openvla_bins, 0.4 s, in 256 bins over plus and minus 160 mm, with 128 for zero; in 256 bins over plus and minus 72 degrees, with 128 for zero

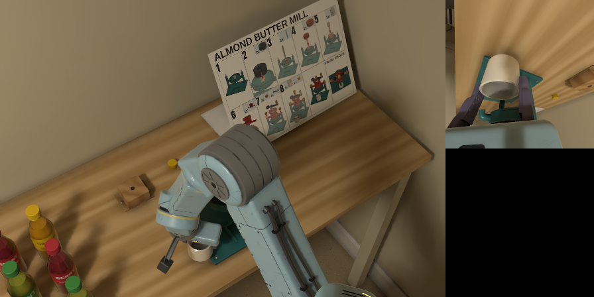R -80 204 1343, 3 44 90, -98 -17 12, 57. Base. Camera 2062, 1 -62 -79

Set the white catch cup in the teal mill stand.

167 138 128 128 97 88 169 128 128 128
